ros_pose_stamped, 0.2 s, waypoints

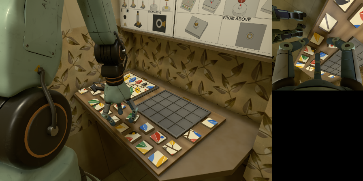R 287 75 871, 0 0 -100, 95 -30 0, 57, tips 0 -36 147, 31 18 147, -31 18 147. Base. Camera -103 -288 1294, 70 50 -51, 54 -84 -9
pose: {position: {x: 0.2874, y: 0.0750, z: 0.8708}, orientation: {x: -0.808, y: -0.590, z: -0.001, w: 0.002}}
gripper: {position: 0.0566}
thumb: {thumb_x: 0.0000, thumb_y: -0.0363, thumb_z: 0.1468}
index: {index_x: 0.0314, index_y: 0.0182, index_z: 0.1467}
middle: {middle_x: -0.0314, middle_y: 0.0182, middle_z: 0.1467}
base: {forward: 0.0000, left: 0.0000, turn_left: 0.000}

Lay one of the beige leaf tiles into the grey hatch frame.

pose: {position: {x: 0.2870, y: 0.0736, z: 0.8589}, orientation: {x: -0.805, y: -0.594, z: -0.004, w: -0.001}}
gripper: {position: 0.0569}
thumb: {thumb_x: 0.0000, thumb_y: -0.0370, thumb_z: 0.1470}
index: {index_x: 0.0317, index_y: 0.0184, index_z: 0.1468}
middle: {middle_x: -0.0317, middle_y: 0.0184, middle_z: 0.1468}
base: {forward: -0.0008, left: 0.0000, turn_left: 0.000}
